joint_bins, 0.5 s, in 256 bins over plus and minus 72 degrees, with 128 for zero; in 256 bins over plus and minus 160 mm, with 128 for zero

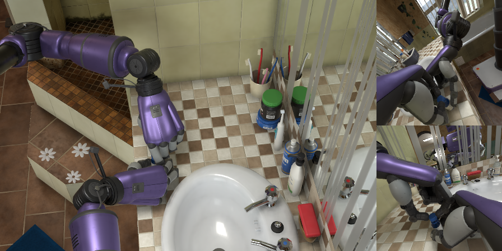R joints 52 -7 -91 91 -6 -70 135, 597 411 891, 17 75 -64, 98 -21 1, 27, tips 26 54 217, 42 107 219, 11 108 219, -18 75 98, -39 73 89. L joints 34 64 -33 110 96 -72 -47, 603 418 935, 0 0 -100, -21 98 0, 9, tips 29 -56 195, 30 -105 198, 11 -78 113, -17 -74 100, -38 -72 91. Torso joints 530. Camera 651 -658 2458, 4 61 -79, 99 -11 -4

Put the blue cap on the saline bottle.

128 128 128 128 128 128 128 18 128 128 128 128 128 128 128 128 128 128 128 128 128 128 128 128 128 128 128 128 128 128 0 128 128 128 128 128 128 128 128 128 128 128 128 128 128 128 128
